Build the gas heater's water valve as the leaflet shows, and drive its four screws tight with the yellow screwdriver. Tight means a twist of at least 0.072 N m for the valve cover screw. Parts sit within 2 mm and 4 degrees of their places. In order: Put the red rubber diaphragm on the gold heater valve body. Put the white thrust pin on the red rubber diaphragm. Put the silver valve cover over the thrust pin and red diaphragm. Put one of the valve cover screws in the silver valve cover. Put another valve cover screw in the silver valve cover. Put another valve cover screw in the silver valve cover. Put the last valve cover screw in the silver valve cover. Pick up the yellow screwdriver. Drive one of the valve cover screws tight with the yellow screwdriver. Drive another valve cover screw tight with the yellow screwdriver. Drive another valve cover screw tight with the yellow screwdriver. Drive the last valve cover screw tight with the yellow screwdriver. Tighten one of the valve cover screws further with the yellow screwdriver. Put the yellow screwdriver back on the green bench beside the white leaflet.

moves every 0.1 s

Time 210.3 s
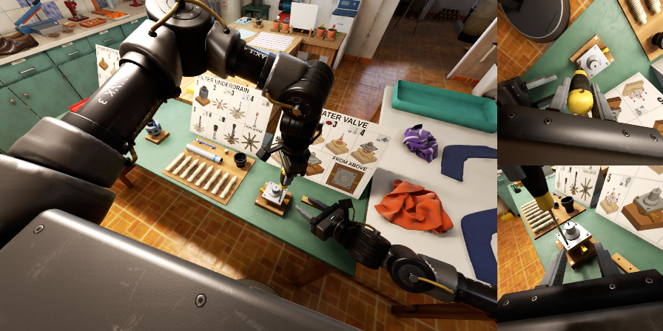C552 R545645324451542576584500554047e636604242 L527621332500600500485500599033e471529345

L500505500500503500500
L500504500500526500500e502496498
L500502501500547500500e503490496
L500502501500556500500
L500502501500558500500
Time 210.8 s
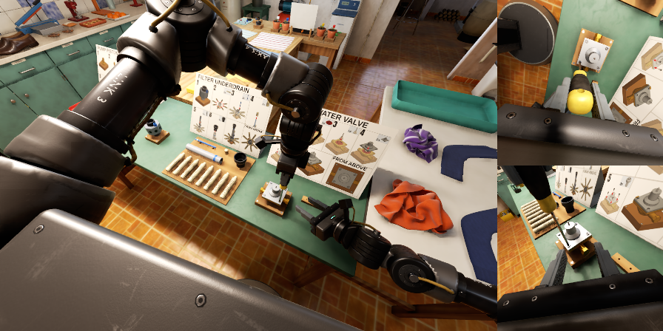C552 R545645324451542576584500554047e636604242 L527621333500600500549500587033e472527344

L501502501500559500500
L501502501500559500500
L501502501500558500500
L501502500500559500500
L501502500500559500500
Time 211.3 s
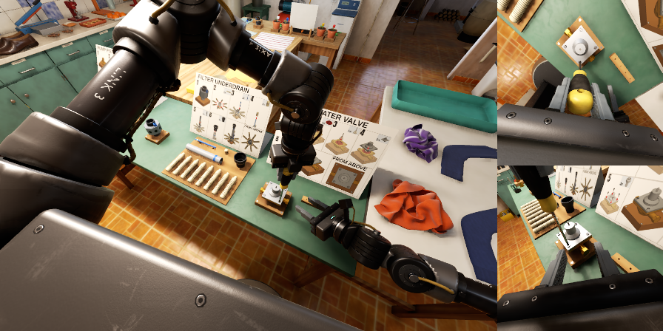C552 R545645324451542576584500554047e636604242 L528621334500600500600500498033e474522342

L501502500500559500500e505488494
L501502500500558500500
L501502498501558500500
L500502498501558500500
L500502499500559500500e505488492
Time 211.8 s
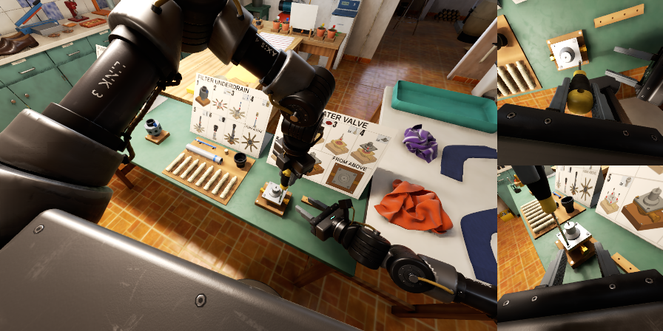C552 R545645324451542576584500554047e636604242 L528622333500600500546500411033e477517338

L499502499500558500500
L500502499500558500500
L499502500500559500500e504496496
L499502500500559500500
L499502500500559500500e500502501
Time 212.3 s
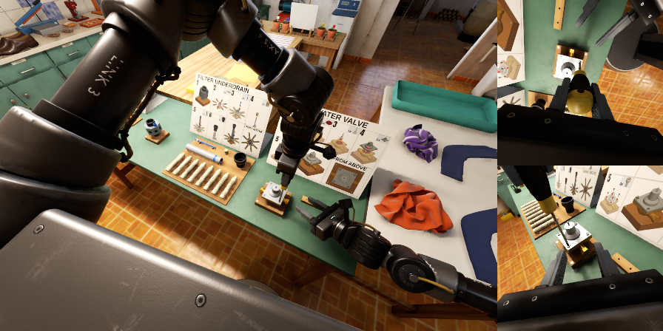C552 R545645324451542576584500554047e636604242 L528622333500600499453500412033e479512335

L499502499501558500500
L499502499501558500500e501499499
L499502500500554500500
L499501501500534500500
L500501501500514500500
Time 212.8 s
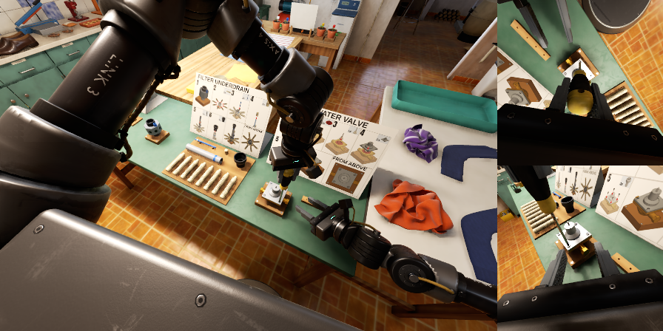C552 R545645324451542576584500554047e636604242 L528622332500600500401500484033e479511334

hold
hold
L500498499501496500500
L500494499501489500500
L500494501500469500500
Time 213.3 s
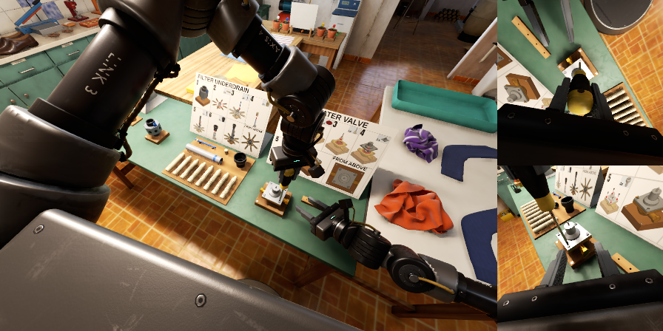C552 R545645324451542576584500554047e636604242 L528620332500600500403500475033e479510334

L501497501500450500500
L501500501500441500500
L501500501500440500500
L500500501500440500500e494510508
L500500501500439500500
